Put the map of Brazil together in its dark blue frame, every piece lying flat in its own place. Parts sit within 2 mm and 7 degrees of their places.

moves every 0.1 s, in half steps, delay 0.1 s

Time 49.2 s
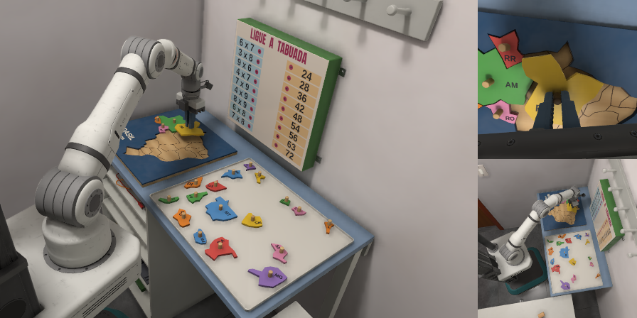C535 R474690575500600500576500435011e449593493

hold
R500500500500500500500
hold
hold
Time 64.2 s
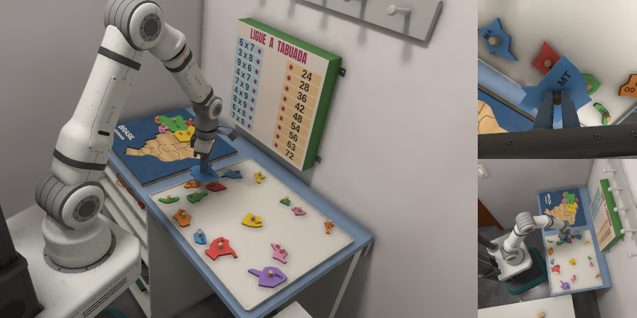C535 R492685502500600499482500402010e455557450

R434502617502502501500
R434502617
R435500615
R435502615
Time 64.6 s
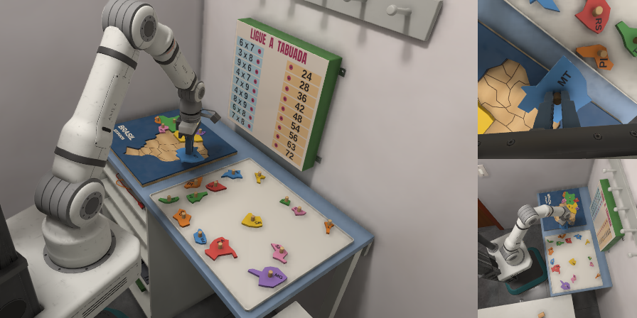C535 R477685527500600500481500402010e449563463

R434504617
R434508617
R436512613
R440516606
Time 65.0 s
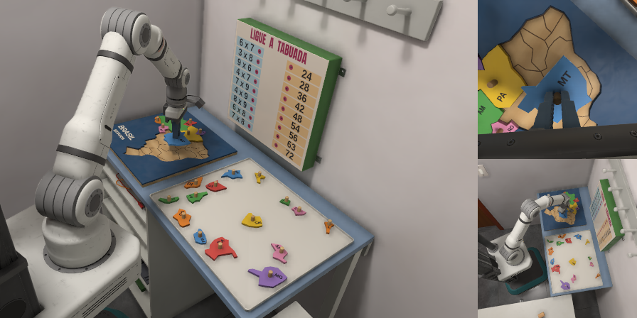C535 R463686552500600500481499402010e443571477

R451518585
R466520561
R482514533
R492510514
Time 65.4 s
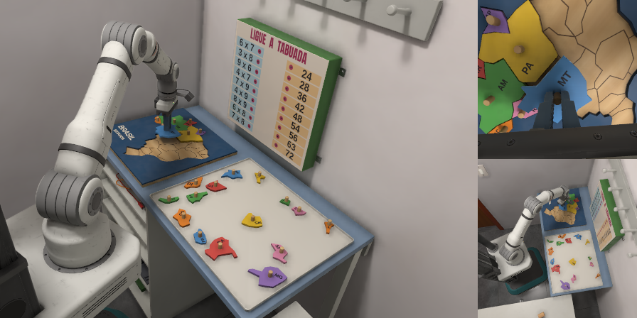C535 R454690568500600500481500402010e439583489

hold
hold
hold
R500506500
R500514500
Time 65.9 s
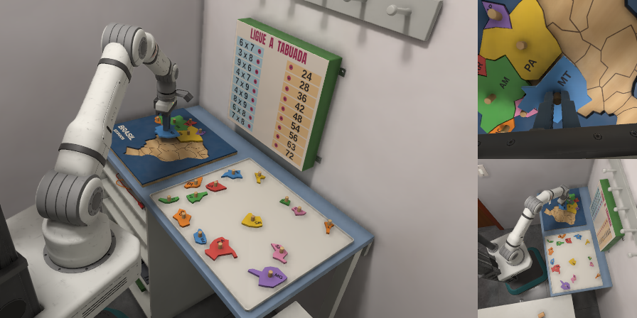C535 R453691569500600500481500402010e439584490

R500524500
R500526500
R501522498
R499518497
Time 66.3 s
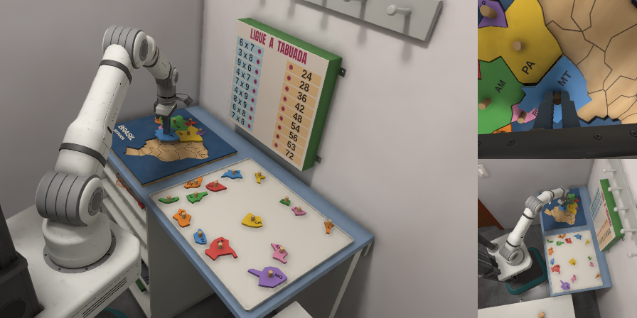C535 R453695569500600500481500402010e439586492

R498512499
R500508500
R500504500
hold
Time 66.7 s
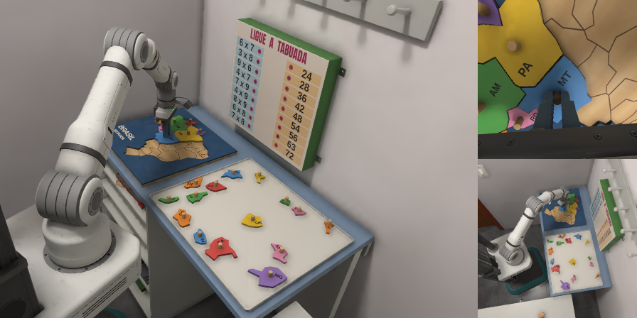C535 R453698569500600500481500402010e439588493

hold
R500502500500500500510
R500502500500500500509
hold
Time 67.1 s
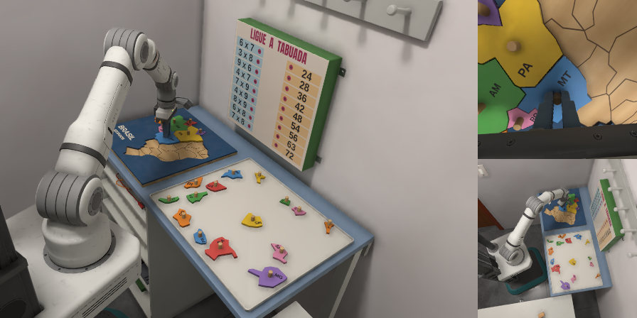C535 R453698569500600500481500402016e439588493

hold
hold
R500498500
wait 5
R500492500
R500484500
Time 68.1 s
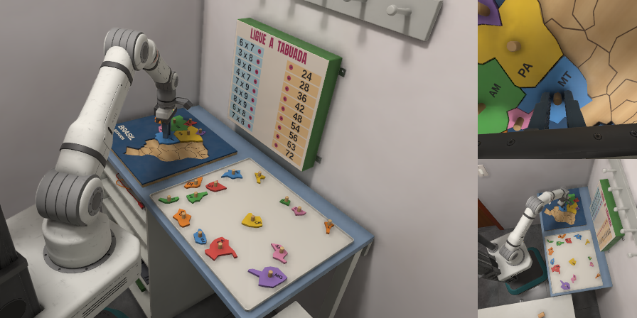C535 R453698569500600500481500402019e439588493

R501474498
R502466492500498500500
R509460475500494500500
R518460455500490500511
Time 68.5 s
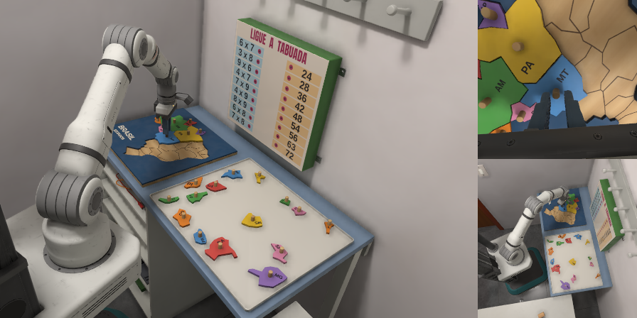C535 R454692568500600500483500402019e439585491

R530470428500482500500
R540480406500476500500
R546488391498472499500
R547496384498470499500
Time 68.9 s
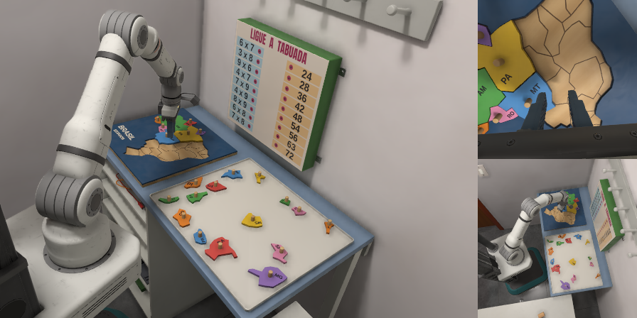C535 R461687551500600501497501400030e441574480

R547500384500472500500
R549498385500472500500
R548498387498470499500
R546500386498470499500
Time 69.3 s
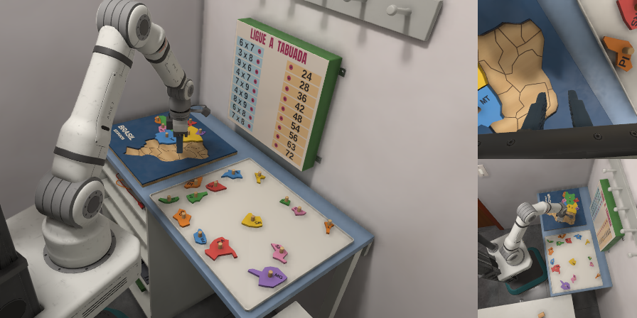C535 R471686527500600501518501402030e445563466

R546504386497472501500
R548506387497472501500
R547512389498472499500
R544518394500474500500
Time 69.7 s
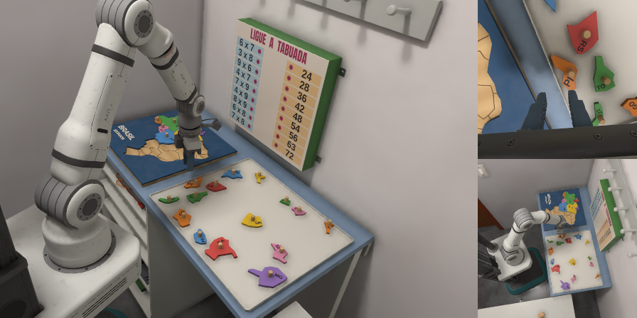C535 R482687502499600500539501408030e449557454

R535520414500478500500
R526520439498484499500
R514516466498490499500
R505510487
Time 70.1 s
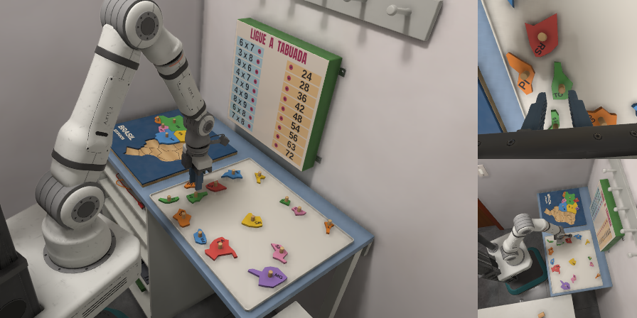C535 R488692486500600501552501415030e454556447

hold
R502502501
hold
R500500500
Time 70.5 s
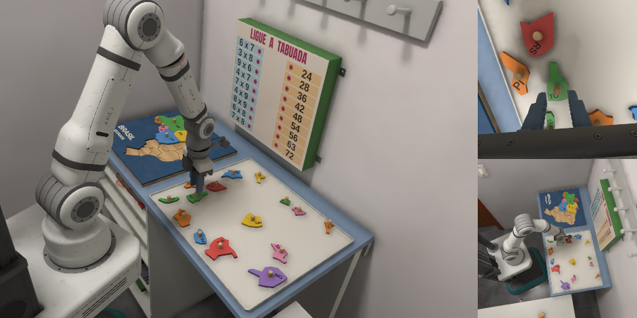C535 R489693485500600500553501415030e455556447

R498500499
R500512500
R500524500
R500532500
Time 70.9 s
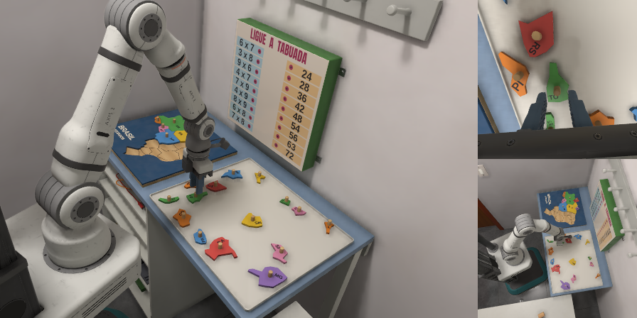C535 R489694485500600500553500415030e456557447

R500532500500500500470
R500522500
R500510500
hold
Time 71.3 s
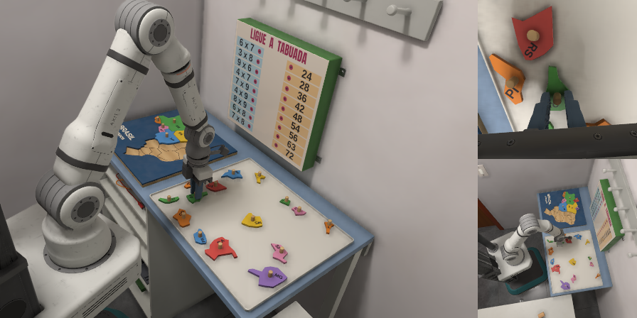C535 R489700485500600500553500415015e459560451

hold
hold
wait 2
R500492500
R500480500
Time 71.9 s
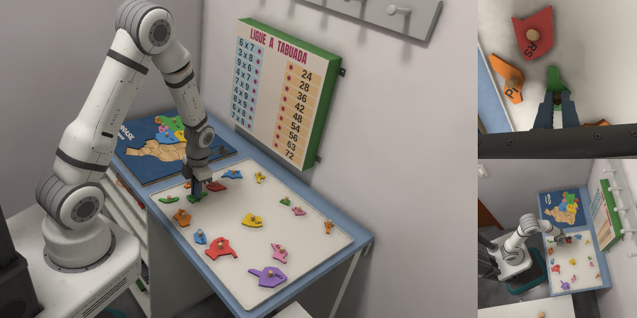C535 R489700485500600500553500415010e459560452

R499466502
R499456506
R494450524
R488452546
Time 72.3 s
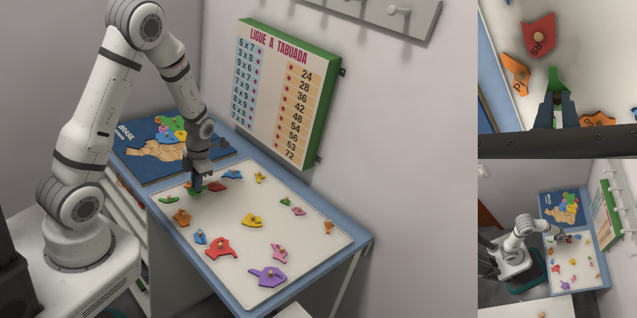C535 R489692486500600500553500415010e456557448

R479462575
R474476598
R471488612
R469496615
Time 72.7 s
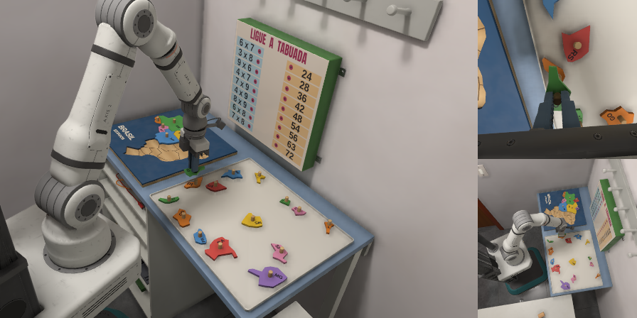C535 R484685503500600500553500415010e451556450

R468500617
R468502617
R470504618
R471508616
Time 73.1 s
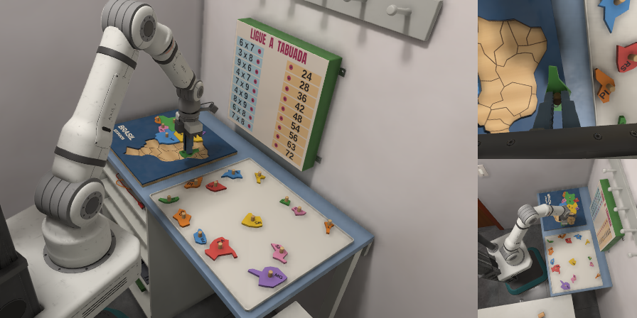C535 R477685529500600500553500415010e449563464

R470512613
R471516607
R475518587
R484518562
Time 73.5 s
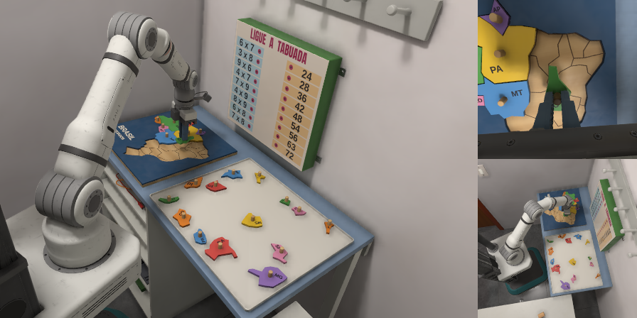C535 R471688552499600499553500415010e447574479

R492514535
R497508514
hold
hold
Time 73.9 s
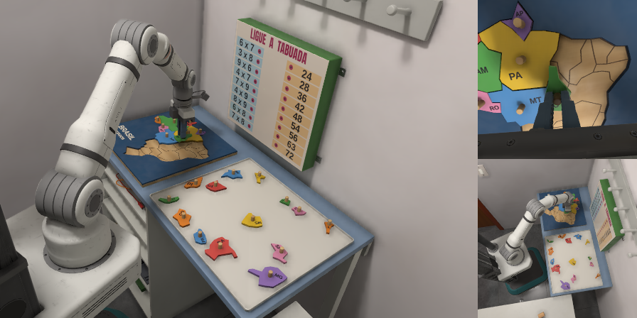C535 R469690559499600500553500415010e446580485

R501500498
hold
R500502500
R498508499
R498514499
R501520498
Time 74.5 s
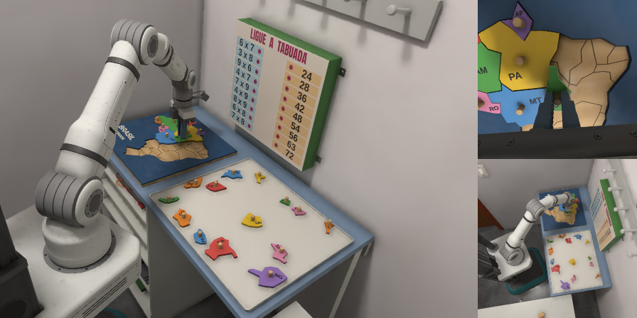C535 R469691559499600500553500415010e446580485

R500524500
R500524500
R500520500
R500512500
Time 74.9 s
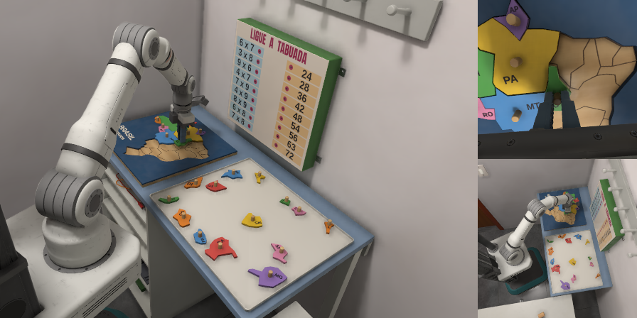C535 R469696559499600500553500415010e447583487

R500508500
hold
hold
R500500500500502500510
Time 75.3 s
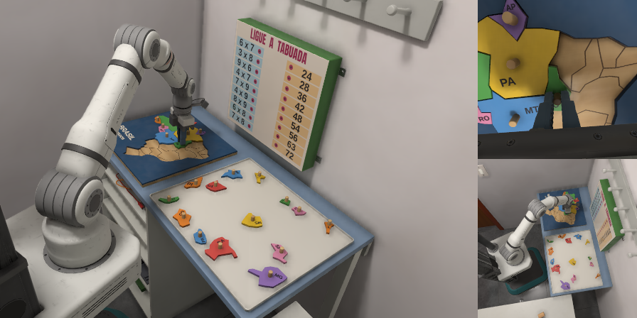C535 R469698559499600500553500415010e447584487

R500500500500502500509
R500500500500500500500
hold
hold
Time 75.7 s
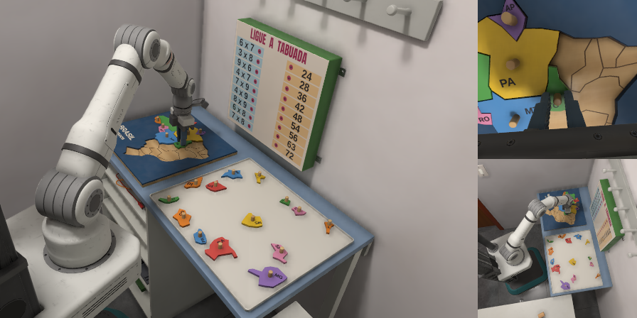C535 R469698559499600500552500415019e447584488

hold
R500492500
R501484498
R501474498
R505466496
R519462485500496500500
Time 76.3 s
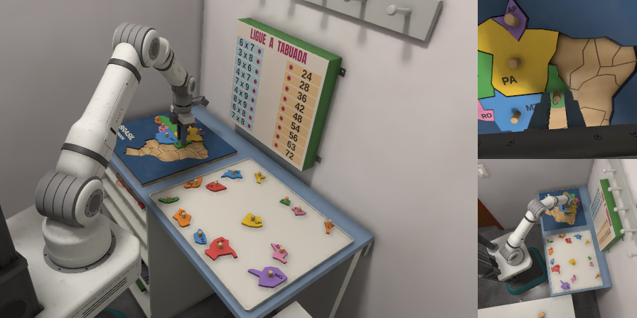C535 R469695558499600500552500415019e447582486

R537462470500492500511
R561470451500488500500
R580480437500486500500
R592490427500484500500
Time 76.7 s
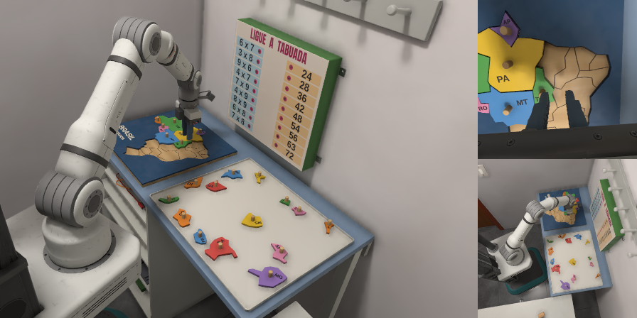C535 R477688553499600500557501418027e450576480

R595496426500482500500
R596504425498482499500
R596508425498482499500
R594512428498482499500
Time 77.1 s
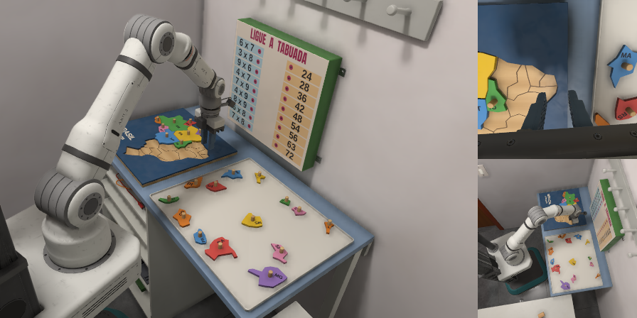C535 R497687537499600500567501426030e459573472

R588516432500482500500
R569520444500486500500
R550518459499492497500
R528514479499496497500
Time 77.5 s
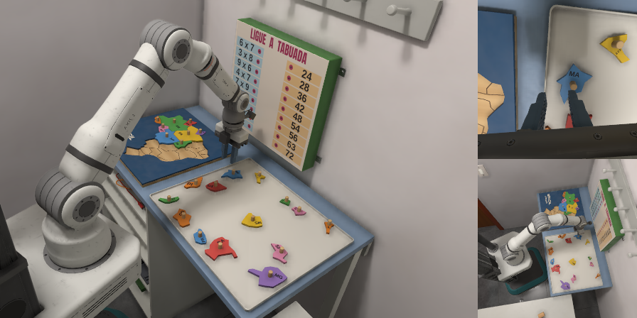C535 R515690523499600501576501434030e469574466

R512510491
R504506497500498500500
hold
hold
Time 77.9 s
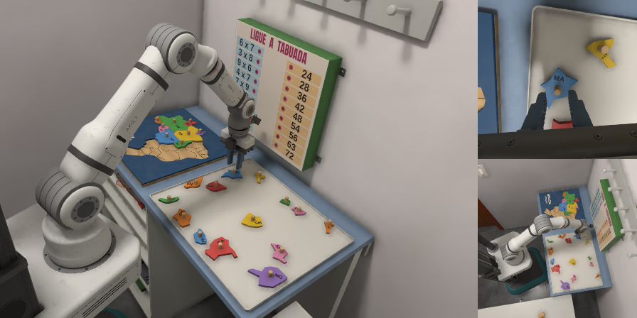C535 R519693520500600500577500436030e472575465

hold
R500510500
R500524500
R500532500
R500530500500500500470
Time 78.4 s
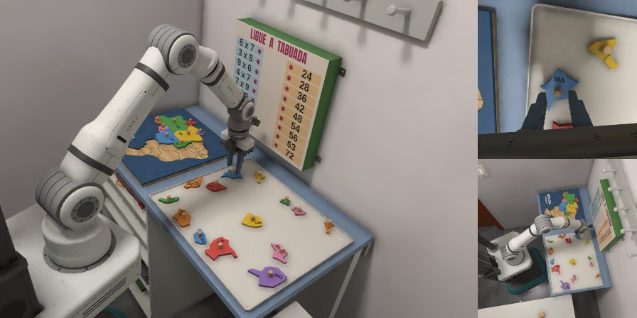C535 R519695520500600500577500437030e472576466

R498522499
R500510500
R500502500
hold
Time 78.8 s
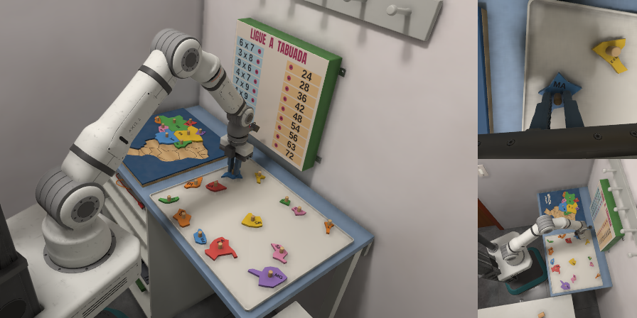C535 R519700520500600500577500437012e474579468

hold
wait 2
R500492500
R500480500
R499466502
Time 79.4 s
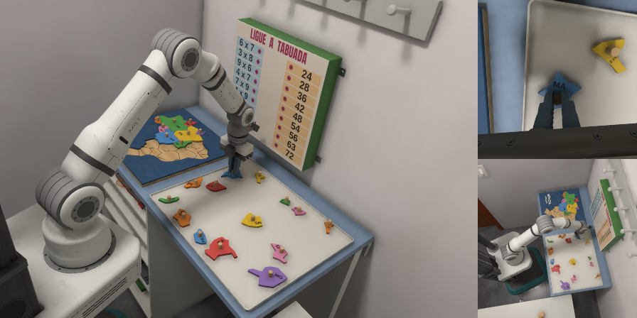C535 R519699520500600500577500437010e474578468

R494456506
R482450520
R466450538500498500500
R443462562500496500500
